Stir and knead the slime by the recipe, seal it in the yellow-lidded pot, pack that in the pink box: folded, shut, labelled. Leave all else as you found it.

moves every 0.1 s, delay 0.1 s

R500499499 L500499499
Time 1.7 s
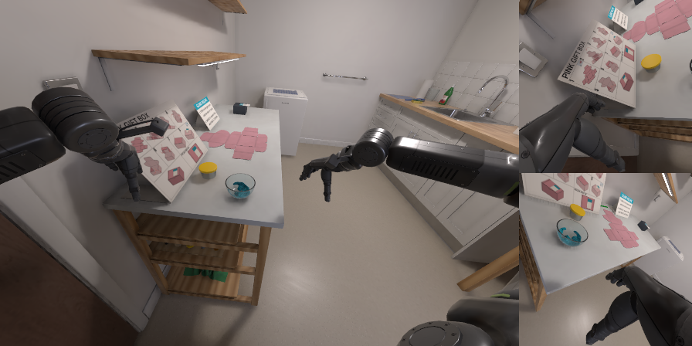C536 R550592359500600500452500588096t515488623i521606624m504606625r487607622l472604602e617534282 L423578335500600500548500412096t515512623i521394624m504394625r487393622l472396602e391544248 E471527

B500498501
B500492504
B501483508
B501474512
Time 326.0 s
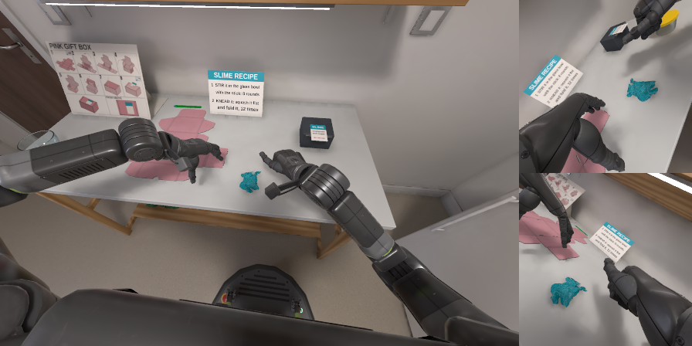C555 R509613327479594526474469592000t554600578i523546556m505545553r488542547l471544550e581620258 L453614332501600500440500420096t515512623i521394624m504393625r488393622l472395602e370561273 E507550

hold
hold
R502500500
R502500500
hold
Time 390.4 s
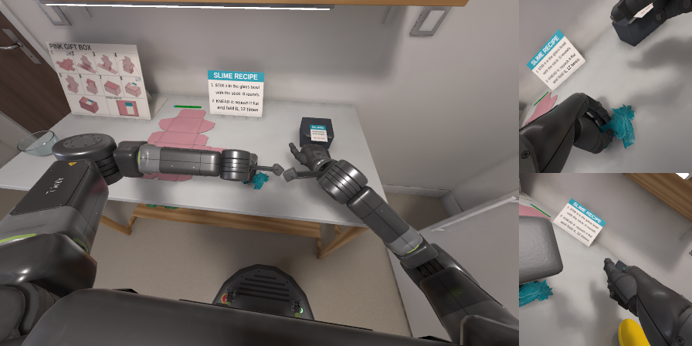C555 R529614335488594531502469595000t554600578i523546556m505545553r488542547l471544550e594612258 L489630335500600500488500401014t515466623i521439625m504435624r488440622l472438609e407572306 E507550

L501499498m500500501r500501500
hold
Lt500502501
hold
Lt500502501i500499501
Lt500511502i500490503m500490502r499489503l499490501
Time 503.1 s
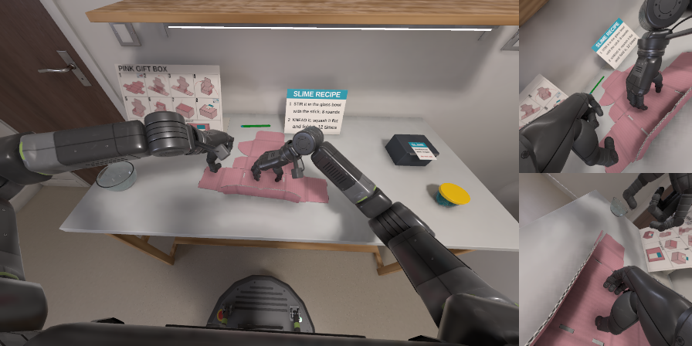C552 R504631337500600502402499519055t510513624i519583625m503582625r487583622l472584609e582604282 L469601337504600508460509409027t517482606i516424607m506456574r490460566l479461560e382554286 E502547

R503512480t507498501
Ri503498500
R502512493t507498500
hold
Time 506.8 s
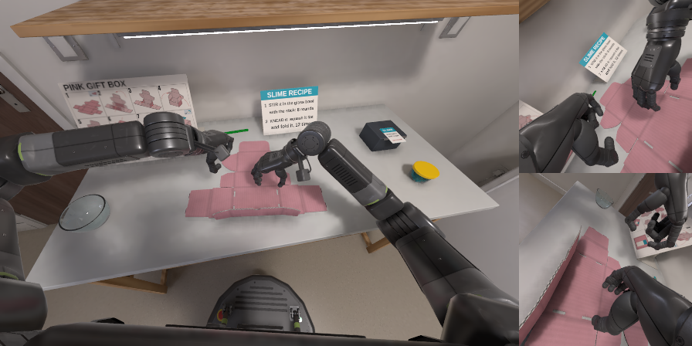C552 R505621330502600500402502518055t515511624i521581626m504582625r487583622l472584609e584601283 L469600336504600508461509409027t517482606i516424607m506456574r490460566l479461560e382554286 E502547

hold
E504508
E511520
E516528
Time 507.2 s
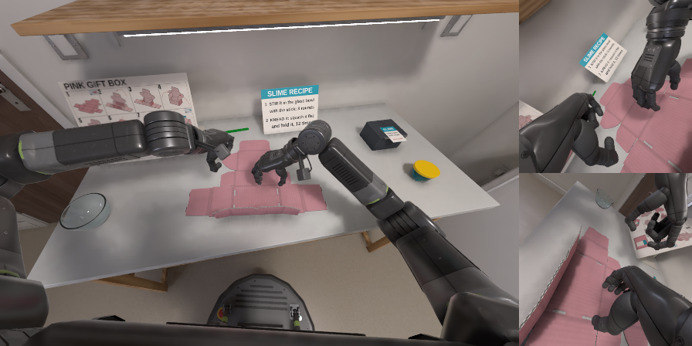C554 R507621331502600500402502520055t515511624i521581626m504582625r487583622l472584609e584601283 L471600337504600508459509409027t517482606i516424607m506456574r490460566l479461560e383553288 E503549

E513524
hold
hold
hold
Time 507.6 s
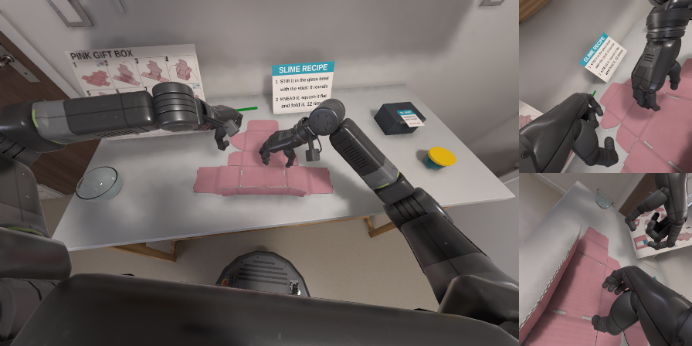C558 R511619331502600500403502524055t515511624i521581626m504582625r487583622l472584609e587599280 L476598339504600508455509411027t517482606i516424607m506456574r490460566l479461560e386552294 E506554

hold
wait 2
R500500505500512500500t500498500i500503500m500503500r500502500l500502500 L503505519500488500500
R500501511501523501500t500492500i500509500m500509500r500508500l501506500 L506511540500477500500
R501502514501529501500t500487500i500514500m500514500r500513500l500510498 L510516551498477501500
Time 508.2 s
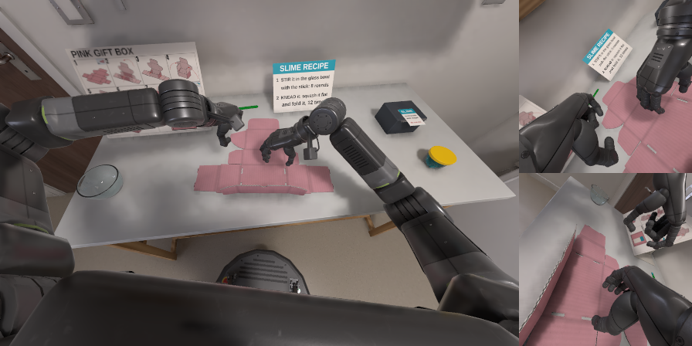C558 R511619334502600500408502539060t515509624i521585626m504585625r487585622l472587609e587600279 L477600347503600508470509405027t517482606i516424607m506456574r490460566l479461560e391553299 E506554

R501502514501529501500t500487500i500513500m500513500r500513500l500509497 L513516551496484501500e537505525
R500501513501529501500l500507497 L515518550494489501500e539504523
R499501513501529500500 L515519549494492501500e541506521
R499501513501529500500 L515520548493494501500e544508519
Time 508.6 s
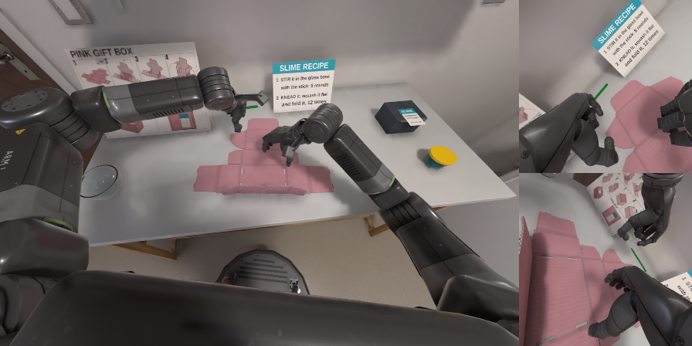C558 R511621340500600500432500573086t515497624i521598626m504597625r487598622l473595607e584603278 L482608368500600500487500401027t517482606i516424607m506456574r490460566l479461560e407556308 E506554

R500503513501528500500 L516520549493494501500e548508517
R500507511501525501500 L516519548494494501500
R500512509501520501500 L515518545494495501500
R500509505501513500500 L512524536495496500500
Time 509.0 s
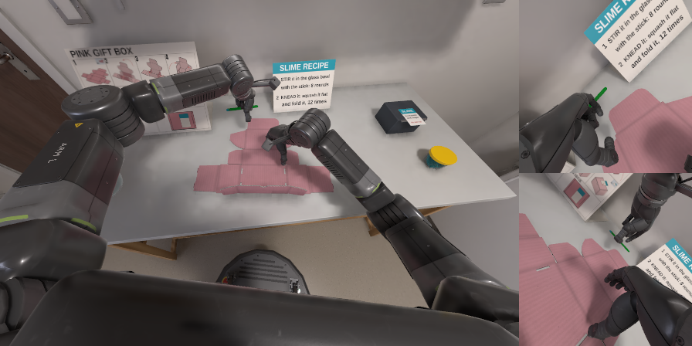C559 R511624345499600501462499593086t515496624i521598626m504597625r487598622l473596606e578606277 L488617387499599489495489401027t517482606i516424607m506456574r490460566l479461560e429559315 E506554

L509532526497497500500
R500500499 L504527515
R500499499500500500500 L502512506501499500500
hold
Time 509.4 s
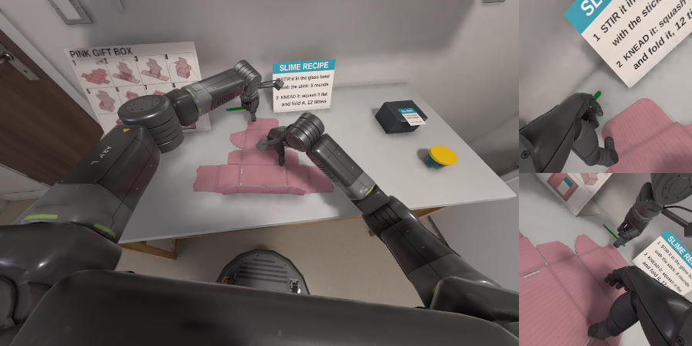C559 R511625345500600501467499594086t515496624i521598626m504597625r487598622l473596606e576607277 L491626395500599485498485401027t517482606i516424607m506456574r490460566l479461560e442564315 E506554

hold
hold
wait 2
L499499499
hold
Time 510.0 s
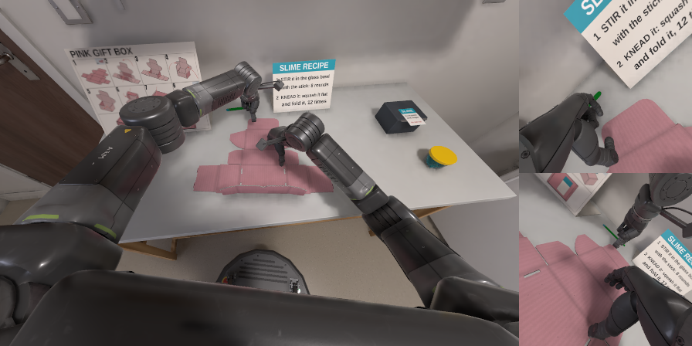C559 R511625345500600501467499594086t515496624i521598626m504597625r487598622l473596606e577607277 L491626395500599486498486401027t517482606i516424607m506456574r490460566l479461560e442564315 E506554

hold
hold
R499505499 L499505499
R499510499 L499511498
R499513499 L499514497
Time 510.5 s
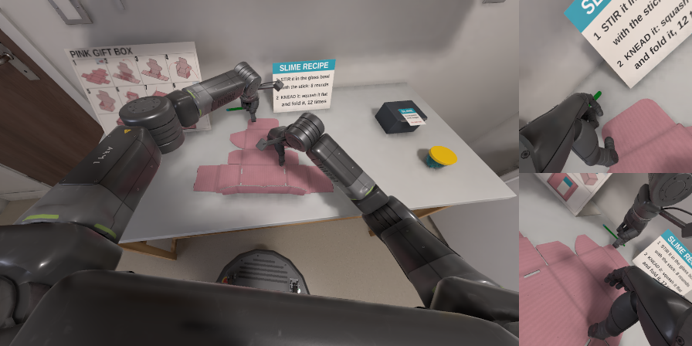C558 R511626345500600501467499594086t515496624i521598626m504597625r487598622l473596606e576608276 L490628395500599486498486401027t517482606i516424607m506456574r490460566l479461560e442566315 E506554

R500511500 L499513497500499500500
R500512499 L499508498
R500516498 L499502498
R500517498t500501501 L499500495
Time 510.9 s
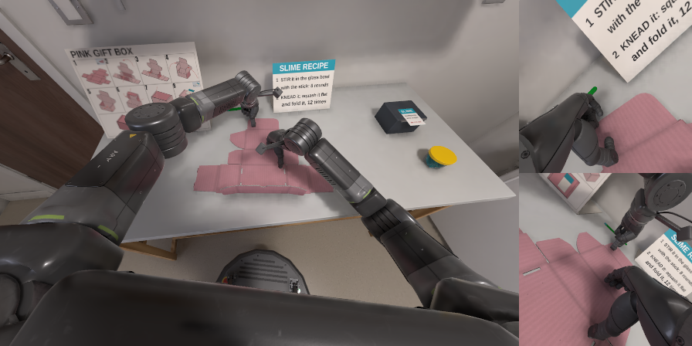C558 R510629346499600502467498594087t515495624i521598626m504596625r487598622l473596606e576608276 L490633395500599486499486401027t517482606i516424607m506456574r490460566l479461560e443568315 E506554

Rt501502501m500503501 L499501492
Rt501503501 L500501489i500501500e488497501
Rt501504501m500505502 L500500488501500500500
L500497489507500500500
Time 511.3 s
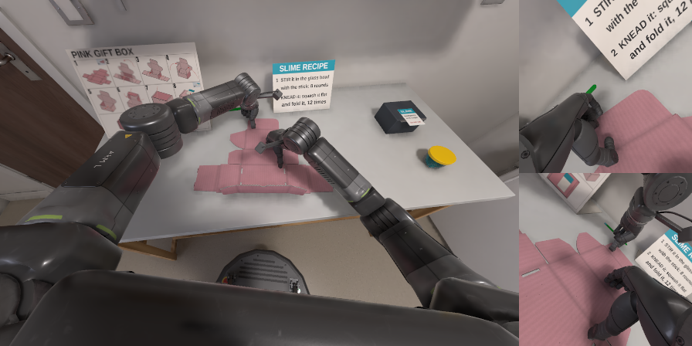C558 R510629347499600502467498594088t514493624i521598626m504594624r487598622l473596606e576608277 L490633392500599487499487401029t517482606i516419608m506456574r490460566l479461560e438567315 E506554

Rt502506502m500507502 L500494490513500500500i501508499
Rm500508502 L501493492514501500500i502511499
Rt503508502m500509502 L502495494512501499500i502513498
Rm500510501 L503497494511500499500i502515497
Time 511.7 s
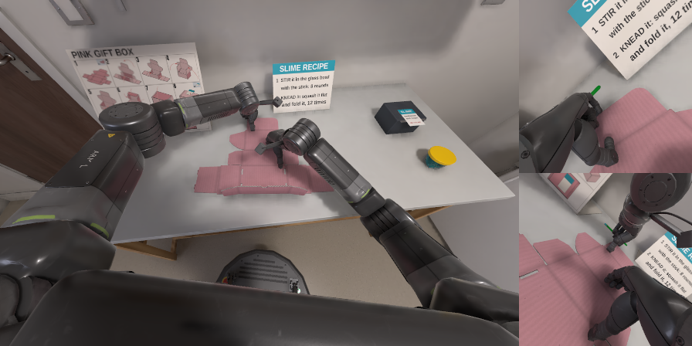C558 R510629347499600502467498594088t513493624i521598626m504593625r487598622l473596606e576609277 L489631390500600504499504400031t517482606i515416609m506456574r490460566l479461560e429567314 E506554

Rt504508501m500510501 L503498494511500500500i502516496
Rt504509501m500511501 L503498493512500500500i502517495
Rm500512501 L503499493512501500500i503518494
Rt504510501 L503499492513501500500i503519494e491505497
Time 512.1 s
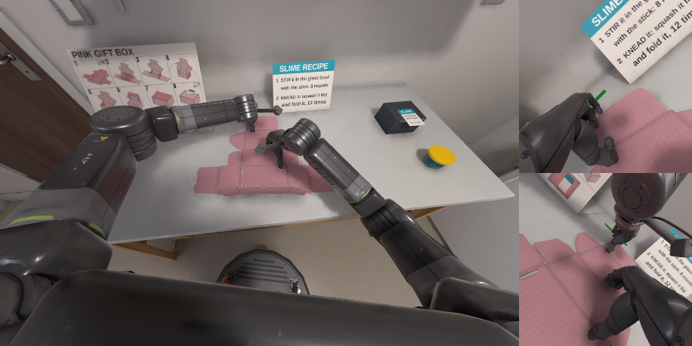C558 R510629347499600502467498594088t514493624i521598626m505594625r487598622l473596606e576609277 L489629390500598521500521402030t517482606i515417610m506456574r490460566l479461560e424569313 E506554

Rt505511502m499513501 L503500492513501500500i503520493
Rm499513501 L504500491512501499500i504521492
R502517498t505511502m499514501 L504501491511501499500i504521492
Rt505512502 L504502491510501500500i504522491
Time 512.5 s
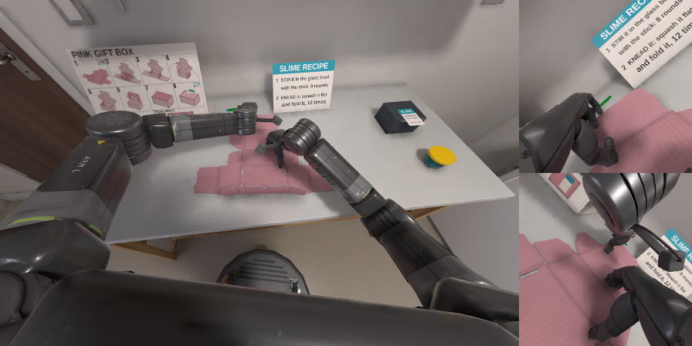C558 R510629347499600502467498594087t514494624i521598626m505595625r487598622l473596606e576609277 L489627390500592539500539408029t517482606i515419609m506456574r490460566l479461560e421571312 E506554

Rt506512502m499514500 L505504490510501500500
Rm498514500 L505504489512501500500i504522491
Rt506512502 L504504489513501500500i504522491e499511496
L504500496504501500500i504523490
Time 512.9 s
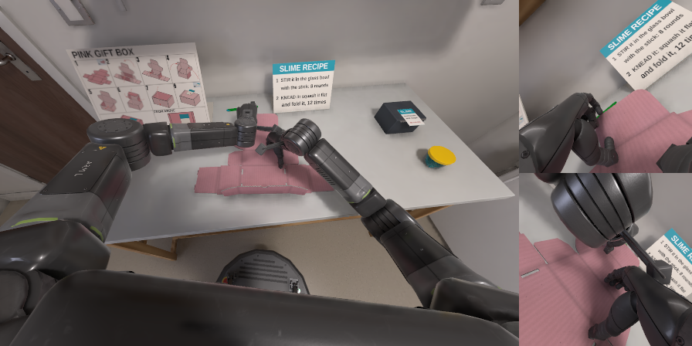C558 R510629347499600502466498594089t514495624i521598626m504601626r487598622l473597606e576609277 L489626389500585552500552415029t517482606i516420608m506456574r490460566l479461560e420574311 E506554

Rt503509502i500499500m500503500 L505496504493501500500
Rt502511502i500497501m500498500 L505492510486501500500i503521491
Rt502516502i499494501m500496500 L505492511485501500500i503515493
Rt502518502i499494501m500496501 L501495517485500501500i499495502
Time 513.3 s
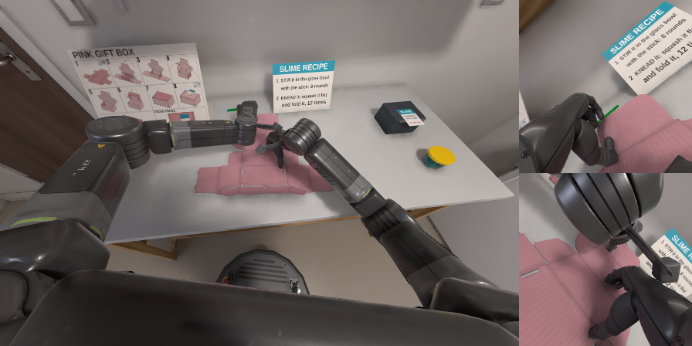C558 R510629347499600502466498594089t514494624i521596626m504601625r487598622l473597606e576608277 L490623391501589546499546411018t517482606i520442599m506456574r490460566l479461560e422570312 E506554

L501505517484500501500i497487506
L500511517483500500500i497485506
L500512516483500500500i498489504
L500509511484500500500i499493503e520493505
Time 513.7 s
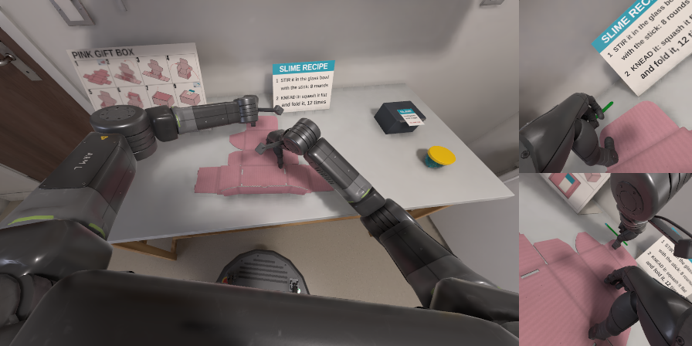C558 R510629347499600502467498594089t513495624i521595626m504601625r487598622l473597606e576609277 L490626397500597524499524403024t517482606i517430605m506456574r490460566l479461560e429567315 E506554

L501506504486500500500e516493504
L500506500486500500500
L500506500486500500500
L500504500491500500500
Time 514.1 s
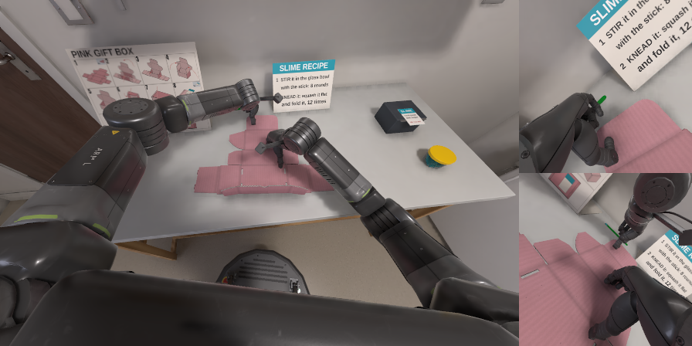C558 R510629347499600502467498594089t513494624i521595626m504601625r487598622l473597606e576608277 L490629397500600503499503400027t517482606i516425607m506456574r490460566l479461560e436565316 E506554

hold
R502517498499500499500
hold
hold
hold
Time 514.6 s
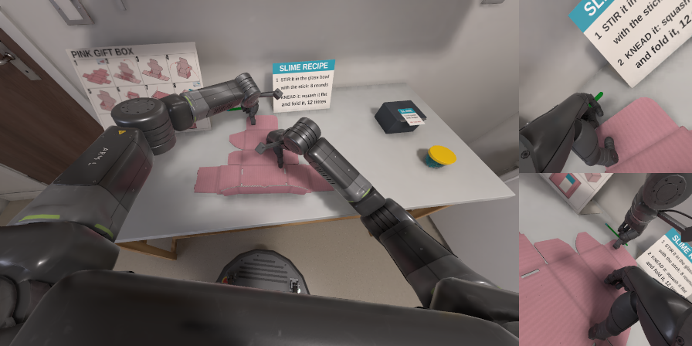C558 R510629347499600502466498594089t513494624i521595626m503601625r487598622l473597606e576608277 L490629397500600498499498400027t517482606i516425607m506456574r490460566l479461560e437565316 E506554

L500501502
hold
L500501502
hold
L500501501
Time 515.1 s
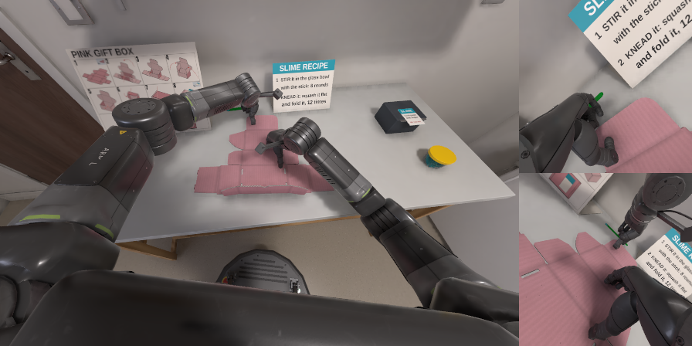C558 R510629347499600502466498594089t513494624i520595626m503601625r487598622l473597606e576608277 L490629397500600498499498400027t517482606i516425607m506456574r490460566l479461560e438565316 E506554

hold
R502515498 L499502500499499500500
R502512498499498500500 L496503498497498500500
R501511497 L495505497492498500500
L497506497486498500500
L500504494485499499500
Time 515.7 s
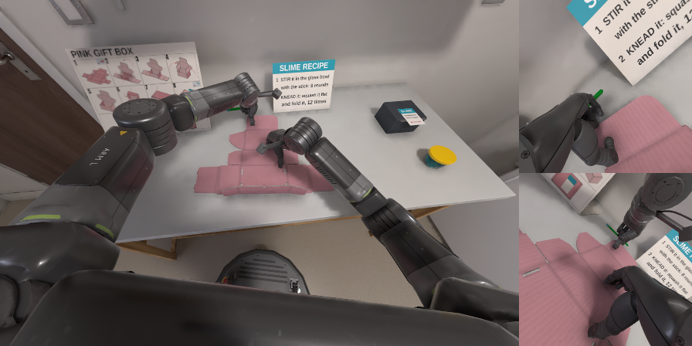C558 R510628346499600501465498594087t515496624i520594626m503602625r487598622l473597606e577608277 L488631396500600491501491400027t517482606i516424607m506456574r490460566l479461560e441566315 E506554

R501511498 L501501488489500499500t501499500
L499499487t500499500
Rt501518502i500496501m501495501 L499499488501500500500
L497496489505500499500t499500500
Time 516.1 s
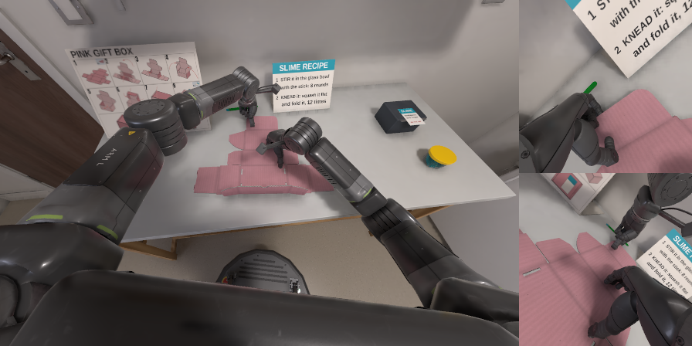C558 R510628346499600501465498594087t515496624i520594626m503602625r487598622l473597606e576608277 L489631391501598478502478402026t517481606i516424607m506456574r490460566l479461560e440566315 E506554

L496488490508500498500
Rt501520501i500495500m501494500 L495482488509500495500i500502500e462490497
Rt501522501i500493501m501493501 L495481485508500492500
Rt501523501 L494483481506499491500
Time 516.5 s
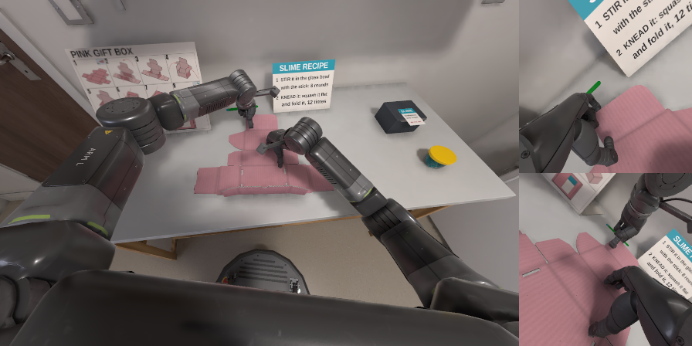C558 R510629346499600501464499593083t514498625i521593627m504600625r487598622l473597606e576608276 L487626387505599490501490401027t516481606i516422608m506456574r490460566l479461560e425563314 E506554

R501512498500500499500t501519501i500495501 L495486478505499492500i500504499
Rt502514501i500497500m499497501 L497490475504499492500i500505498
Rt502512500i500499499m499498500 L499494473502500492500i500507498
Rt502510501 L500499473499500493500
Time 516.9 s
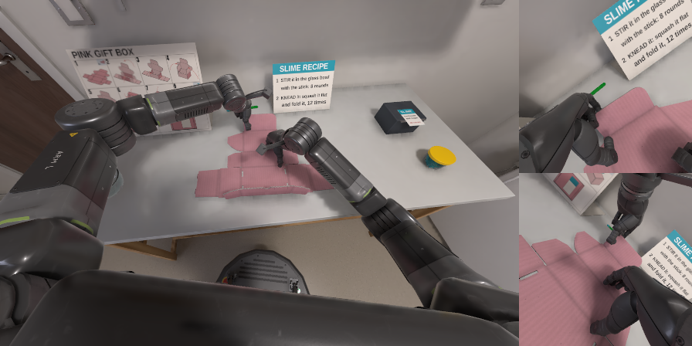C558 R510629346499600501464499593079t513501625i521591627m505598626r487598622l473597606e577608277 L486621378517598497501497400028t516481606i516421609m506457574r490460566l479461560e412564310 E506554

Rt502509501i499500500 L500505474498500496500i501507497e483502493
Rt502505501i499500500 L500510476497501498500i501506498
R503512499t502503501i500502500 L500514478495501499500
Rt502501500i500503499 L500513483495501499500
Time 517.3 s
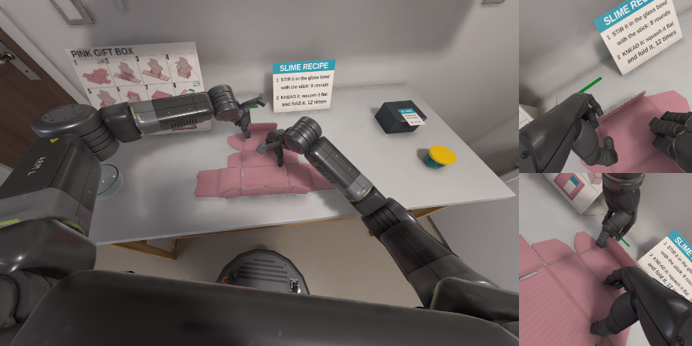C558 R510628346499600501464499593079t513501625i521592627m504598625r487598622l473597606e576608277 L487622368523597495500495400025t516482606i517426606m506456574r490460566l479461560e406564307 E506554

Rt502500500m499500500 L501510489496501500500
Rt502499500i500504499m500501500 L501505495i500502500
Rt502499500 Li499501500
L501498501i499500501
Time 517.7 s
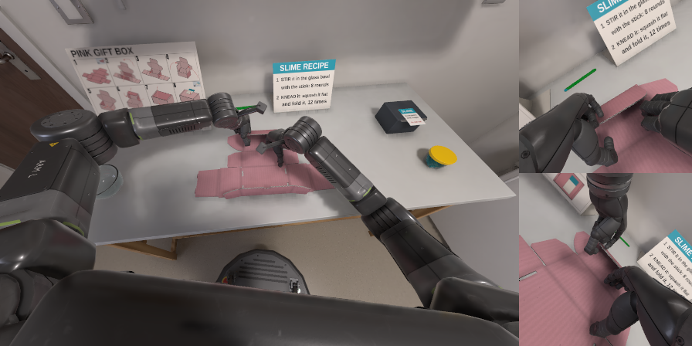C558 R510628346500600501464499593082t513499625i521595626m505597625r487598622l473597606e577608277 L487626364523597490499490400025t516482606i517427606m506456574r490460566l479461560e406566307 E506554

Rt502499500i500501500 L501493506502499500500i499499501
L501487513504499501500
Rt502498500 L501484521505499503500i499498501
L501486525504499504500i499498501
